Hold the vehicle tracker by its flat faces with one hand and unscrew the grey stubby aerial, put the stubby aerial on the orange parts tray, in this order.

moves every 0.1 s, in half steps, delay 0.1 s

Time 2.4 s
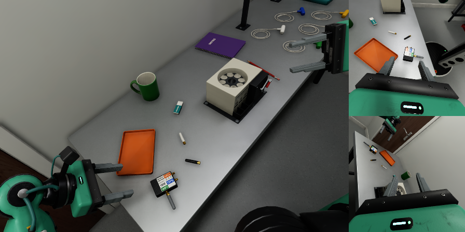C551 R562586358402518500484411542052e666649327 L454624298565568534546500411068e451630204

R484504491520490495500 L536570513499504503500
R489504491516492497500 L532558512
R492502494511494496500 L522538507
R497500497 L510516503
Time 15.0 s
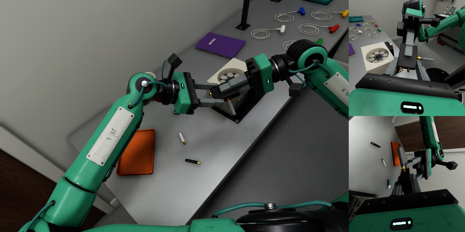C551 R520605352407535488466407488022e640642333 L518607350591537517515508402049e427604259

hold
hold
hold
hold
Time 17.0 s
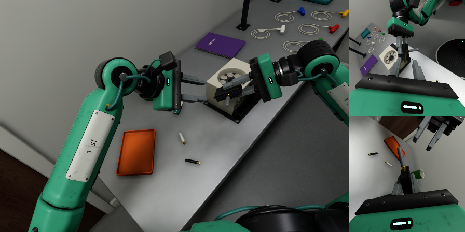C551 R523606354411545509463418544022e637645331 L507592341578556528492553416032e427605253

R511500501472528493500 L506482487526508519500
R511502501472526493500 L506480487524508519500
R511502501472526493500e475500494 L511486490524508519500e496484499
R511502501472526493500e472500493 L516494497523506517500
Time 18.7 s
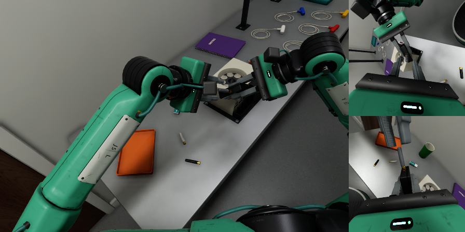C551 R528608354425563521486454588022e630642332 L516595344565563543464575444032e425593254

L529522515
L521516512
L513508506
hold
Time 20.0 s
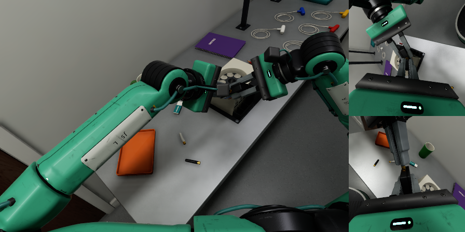C551 R528608355425563521486454588022e630642332 L522601348565563543466575442008e425576256

L501498497433434453500
L501496497433434453500
L503496497432432451500
L501496497430432452500
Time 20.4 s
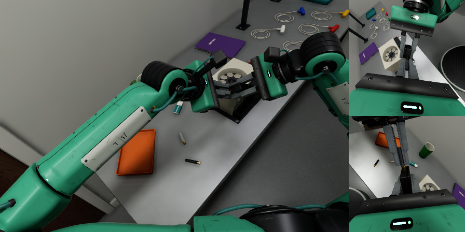C551 R528608354425563521486454588022e630642332 L522601348565562543523539411008e425577256

L501496497432434451500
L502496499432434451500
L501498497432434451500
L501496497430432452500
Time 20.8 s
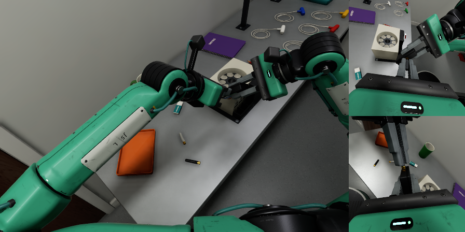C551 R528608355425563521486454588022e630642332 L522601348565562543567480429008e425577255

L501496497430434452500
L501496497432434451500
L501496497432432451500
L499496498430432452500
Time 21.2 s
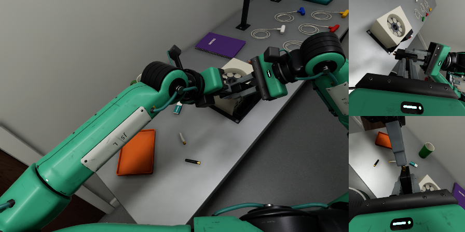C551 R528608354425563521486454588022e630642332 L522601348565562544573433487008e425576255

L501496497430434452500
L501496497432434451500e499506498
L501496497432434451500e501512502
L499496498430432452500
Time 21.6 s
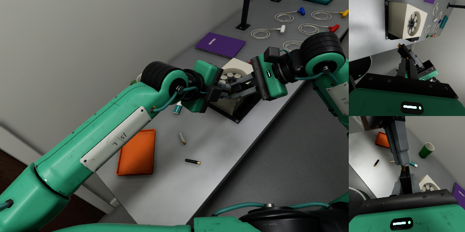C551 R528608354425563521486454588022e630642332 L522601348565562544537424554008e425575255

L499496498430432452500
L499494498430432452500
L501496497432434451500
L501496497436438455500e498512501
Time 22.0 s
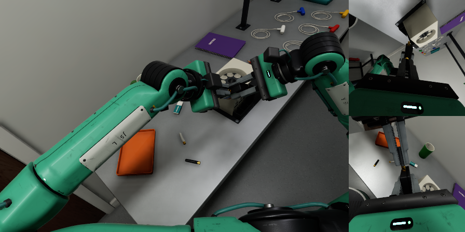C551 R527608354425563521486454588022e630642332 L522600348565563543479460589008e425574255

L499496498460460469500e501516502
L499496498485484488500
hold
hold
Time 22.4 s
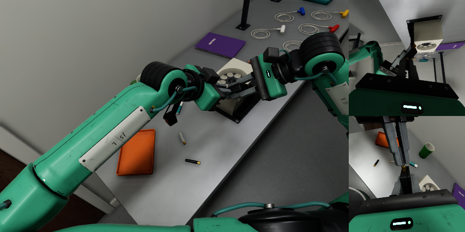C551 R527608354425563521486454588022e629642332 L522600348565562544453488587008e425575255

L504498499500502500510
L504500501505506502500
L504500501531528521500
L503500497558554539500
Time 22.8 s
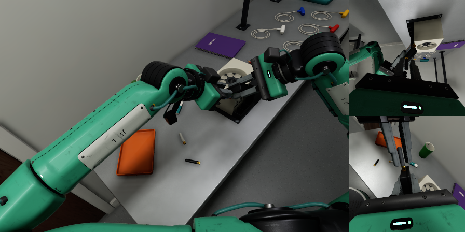C551 R528608354425563521486454588022e630642332 L522601348565562543456484589018e425571255

L501500496570568550500
L501498497573570551500
L502498499573570551500
L503498497573570551500
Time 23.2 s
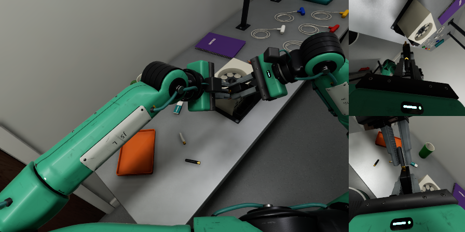C551 R528608354425563521486454588022e630642332 L522601348565562544512435575018e425574255

L501498497573570551500
L501498497572570549500
L501498497573570551500
L503498497573570551500
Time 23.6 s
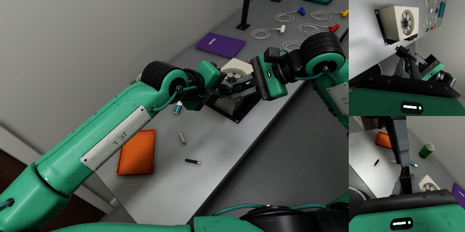C551 R528608354425563521486454588022e630642332 L522601348565562543563424514018e425576255

L503498497572570549500
L501498497572570549500
L501498497573570551500
L502498499573570551500
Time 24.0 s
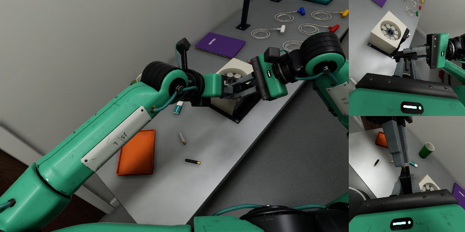C551 R528608354425563521486454588022e630642332 L522601348565562543574461445018e425576256

L504498499573570551500
L501498497575570550500
L501498497572570549500
L501498497572570549500
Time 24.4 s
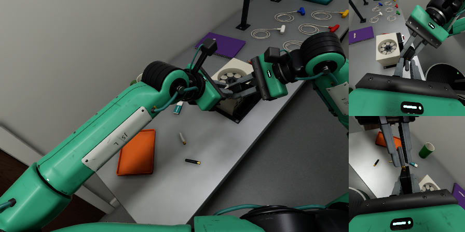C551 R528608354425563521486454588022e630642332 L522601348565562544538523410018e425577256

L501496497573570551500
L503498497573570551500
L501498497573570551500
L501498497573570551500
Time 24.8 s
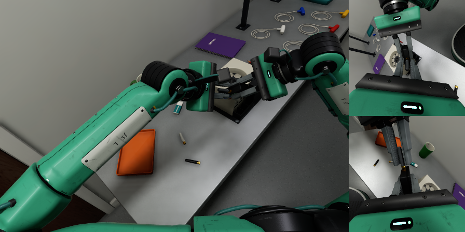C551 R528608354425563521486454588022e630642332 L522601348565562543478570432018e425577256

L501498497572568549500
L501498497573570551500
L501498497573570551500
L502498499568566549500
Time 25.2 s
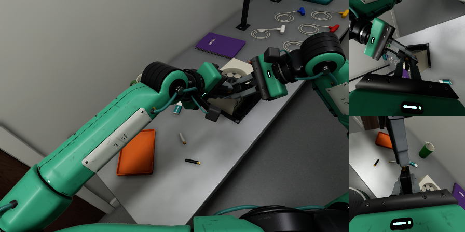C551 R528608354425563521486454588022e630642332 L522601348565562544432573497018e425578256

L504498499542542530500
hold
hold
L501498497500500500482
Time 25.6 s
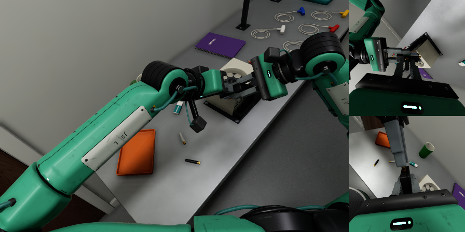C551 R528608354425563521486454588022e630642332 L522601348565562543424557533018e425577256

hold
hold
hold
L501498497497494497500
L501498497472472480500
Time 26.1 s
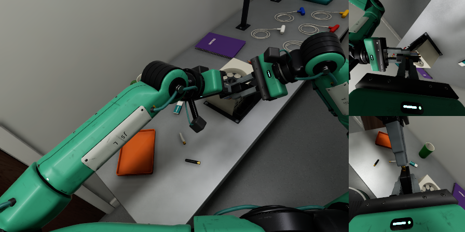C551 R528608354425563521486454588022e630642332 L522601348565562543424557533008e425577256

L501498497445446462500
L501498497430432452500
L503496497430430450500
L501496497429430448500
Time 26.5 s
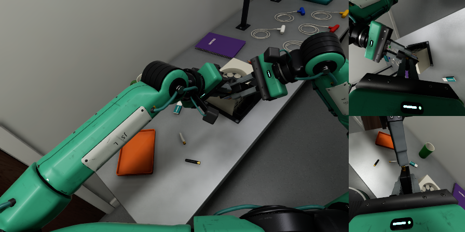C551 R528608354425563521486454588022e630642332 L522601348565562544436576486008e425577256

L501496497427430449500
L501498497427430449500
L501496497429430448500
L501496497429430448500
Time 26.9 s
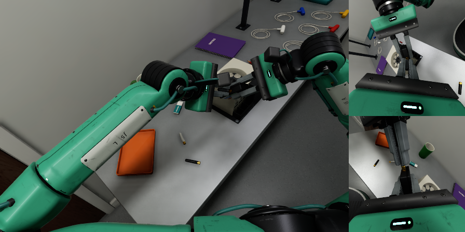C551 R528608354425563521486454588022e630642332 L522601348565563543487565426008e425576256

L501496497427430449500e499508503
L501496497427430449500
L501496497429430448500
L501494497430430450500
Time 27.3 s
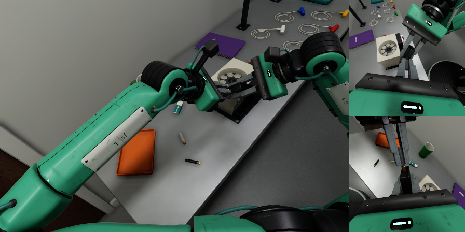C551 R528608355425563521486454588022e630642332 L522601348565563543545514412008e425578256

L501494497428430451500
L501496497427430449500
L499496498429430448500
L499496498429430448500
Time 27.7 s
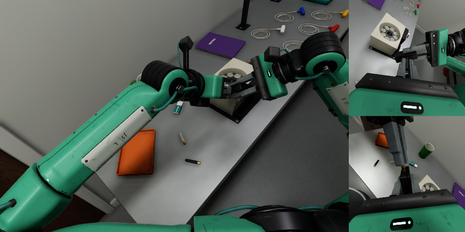C551 R528608355425563521487454588022e630642332 L522601348565563543576454454008e425577256

L499494498427430449500
L499494498427428449500
L499494498427428449500
L499496498427430449500
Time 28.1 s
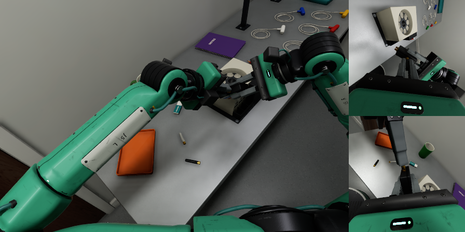C551 R527608355425563521487454588022e630642332 L522601348565562543558422525008e425578256

L499496498430430450500
L499496498428430451500
L499494496427430449500
L499494498427430449500
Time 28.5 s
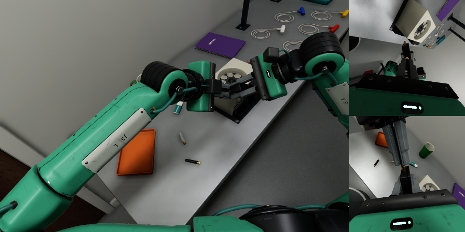C551 R527608354425563521486454588022e630642332 L522601348565562543504440580008e425578256

L499496496433434453500
L499496498458458470500
L499496498483484489500
hold
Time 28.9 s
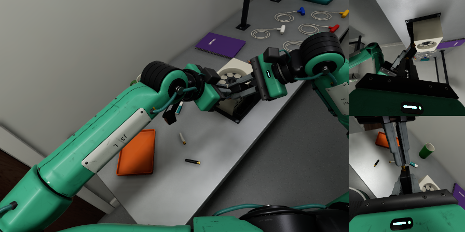C551 R527608354425563521486454588022e630642332 L522600348565562544455486588008e425578255

hold
L501498497502500499510
L504500499508506504500
L504500499531530521500
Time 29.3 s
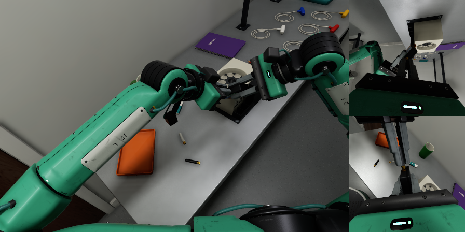C551 R527608354425563521486454588022e630642332 L522600348565562543453488587010e425578255

L503500497556554540500
L501498497570566548500
L501498497573570551500
L501498497573570551500
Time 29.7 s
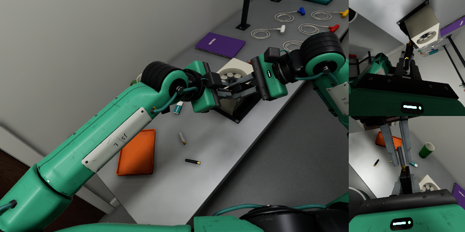C551 R528608354425563521486454588022e630642332 L522601348565562544489451586018e425578256

L503498497573570551500
L501498497573570551500
L501498497573570551500
L502498499573570551500
